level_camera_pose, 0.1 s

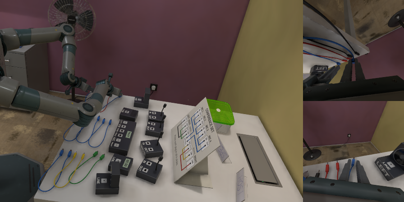R -92 910 1578, 34 58 74, 91 1 -42, 21. L -259 901 1562, 53 58 62, -77 1 64, 11. Base. Camera 949, 8 51 86, 99 -15 0
R477727645534558574591501458021 L435725640553558562423501564011 B500500500

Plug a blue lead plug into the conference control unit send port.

R478733649538558572589500454021 L435725640553558562423501564000
